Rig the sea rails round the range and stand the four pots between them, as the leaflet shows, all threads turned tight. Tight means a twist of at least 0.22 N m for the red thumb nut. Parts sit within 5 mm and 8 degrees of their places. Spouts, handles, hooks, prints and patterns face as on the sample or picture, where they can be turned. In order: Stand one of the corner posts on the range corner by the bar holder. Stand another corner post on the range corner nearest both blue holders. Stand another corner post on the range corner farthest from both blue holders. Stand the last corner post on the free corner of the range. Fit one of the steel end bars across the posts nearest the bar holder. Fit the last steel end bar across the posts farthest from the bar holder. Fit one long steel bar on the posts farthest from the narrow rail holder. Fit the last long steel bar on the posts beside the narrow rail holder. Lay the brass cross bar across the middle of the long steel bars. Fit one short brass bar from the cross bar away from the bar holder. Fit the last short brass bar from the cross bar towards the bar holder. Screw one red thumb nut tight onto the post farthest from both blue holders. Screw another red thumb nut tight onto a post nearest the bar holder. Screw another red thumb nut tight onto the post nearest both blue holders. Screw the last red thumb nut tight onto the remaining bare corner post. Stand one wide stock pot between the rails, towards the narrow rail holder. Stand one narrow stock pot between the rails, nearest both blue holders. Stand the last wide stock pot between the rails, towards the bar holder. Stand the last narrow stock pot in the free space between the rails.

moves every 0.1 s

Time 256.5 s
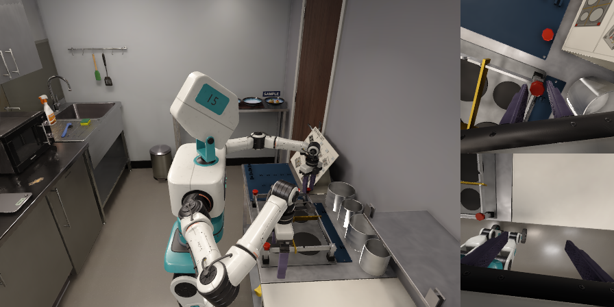C528 R542685413500600500497500400128e496650363 L614735576500600500579500562041e542667598

L500500500500467500500
L500500500500486500500
hold
hold
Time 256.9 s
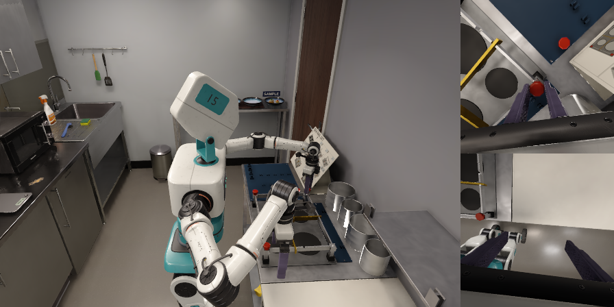C528 R542685413500600500498500400128e496650363 L614735576500600500556500583031e542667598

hold
hold
hold
L500500500500523500500
L500500500500546500500
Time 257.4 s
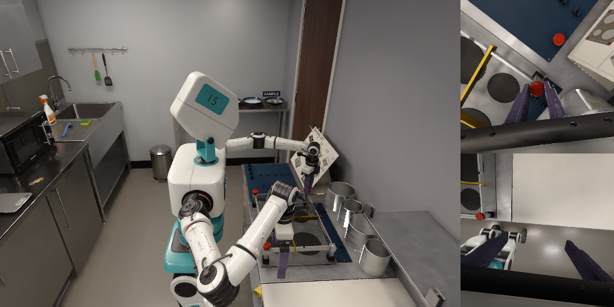C528 R542685413500600500498500400128e496650363 L614735576500600500575500566031e542667598

L500500500500554500500
L500500500500554500500
L500500500500554500500
L500500500500554500500
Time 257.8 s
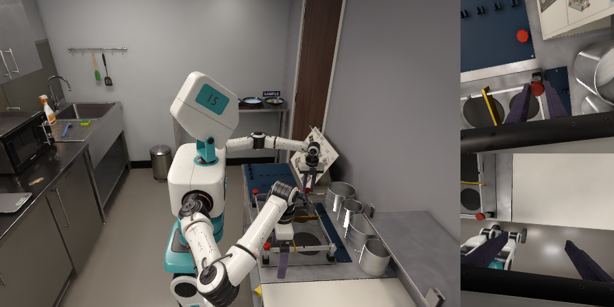C528 R542685413500600500498500400128e496650363 L614735576500600500599500490031e542666598

L500500500500554500500
L500500500500554500500
L500500500500554500500
L500500500500554500500
